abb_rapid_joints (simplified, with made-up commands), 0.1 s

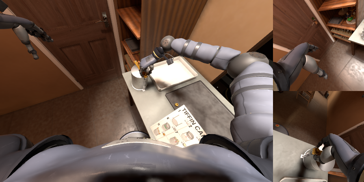R joints 82 33 -93 84 117 -60 -61, 526 -63 1010, -1 0 -100, -19 98 0, 18, tips 14 23 124, 17 67 125, 7 45 69, -10 42 62, -22 40 56. L joints 62 78 -30 113 78 -91 28, 480 401 1243, 0 0 -100, -100 0 0, 96, tips 15 12 123, 21 -106 124, 4 -106 125, -13 -107 122, -28 -104 102. Torso joints 790. Base. Camera 117 0 1485, 51 0 -86, 0 -100 0
T_ROB_R: MoveAbsJ [82.2,33.3,-93.1,83.9,116.6,-60.4,-60.6], v10, fine, tool0;
T_ROB_R: g_MoveTo 17.5;
T_ROB_R: Set_thumb [14.2,23.4,124.5];
T_ROB_R: Set_index [17.3,67.1,125.2];
T_ROB_R: Set_middle [6.7,44.7,69.5];
T_ROB_R: Set_ring [-9.8,42.1,61.7];
T_ROB_R: Set_little [-21.8,40.3,56.4];
T_ROB_L: MoveAbsJ [62.3,77.6,-29.8,112.5,78.2,-90.7,28.3], v10, fine, tool0;
T_ROB_L: g_MoveTo 96.0;
T_ROB_L: Set_thumb [15.1,12.0,123.1];
T_ROB_L: Set_index [21.1,-105.7,124.2];
T_ROB_L: Set_middle [4.0,-106.2,125.3];
T_ROB_L: Set_ring [-12.5,-106.9,121.5];
T_ROB_L: Set_little [-28.1,-104.4,102.2];
Set_torso [789.8];
Set_base [0.0,0.0,0.0];

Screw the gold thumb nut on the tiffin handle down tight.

T_ROB_R: g_MoveTo 10.9;
T_ROB_R: Set_thumb [-0.8,29.4,124.5];
T_ROB_R: Set_index [31.3,61.1,125.2];
T_ROB_R: Set_middle [6.7,44.6,68.6];
T_ROB_R: Set_ring [-9.8,42.1,60.9];
T_ROB_R: Set_little [-21.6,40.3,56.5];
